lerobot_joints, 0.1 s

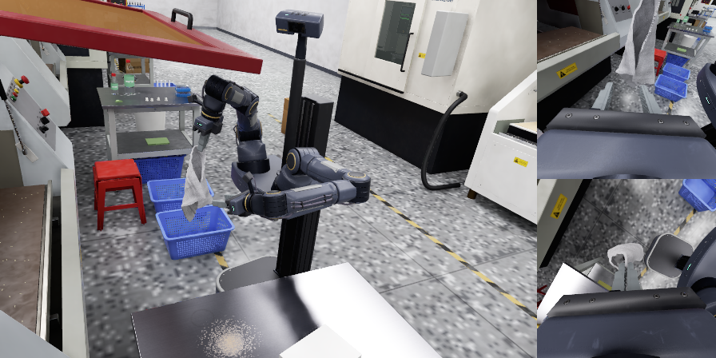R joints -57 68 -45 20 10 112 93, 489 140 1174, 13 -23 -97, -87 -50 0, 2. L joints 79 63 85 87 -12 68 -83, 490 295 1042, 26 -91 -32, -96 -28 0, 48. Torso joints 524. Camera 1095 1296 1686, -56 -71 -43, -81 58 9
{"right_j1.pos": -56.8, "right_j2.pos": 68.5, "right_j3.pos": -44.7, "right_j4.pos": 19.6, "right_j5.pos": 9.6, "right_j6.pos": 112.2, "right_j7.pos": 93.3, "right_grip.pos": 2, "left_j1.pos": 78.6, "left_j2.pos": 62.6, "left_j3.pos": 84.7, "left_j4.pos": 86.5, "left_j5.pos": -12.1, "left_j6.pos": 68.1, "left_j7.pos": -83.4, "left_grip.pos": 44, "t1.pos": 524.0}

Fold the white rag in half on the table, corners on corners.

{"right_j1.pos": -56.8, "right_j2.pos": 68.5, "right_j3.pos": -44.7, "right_j4.pos": 19.5, "right_j5.pos": 9.7, "right_j6.pos": 112.3, "right_j7.pos": 93.5, "right_grip.pos": 0, "left_j1.pos": 78.6, "left_j2.pos": 62.6, "left_j3.pos": 84.7, "left_j4.pos": 86.5, "left_j5.pos": -12.1, "left_j6.pos": 68.1, "left_j7.pos": -83.4, "left_grip.pos": 44, "t1.pos": 524.0}
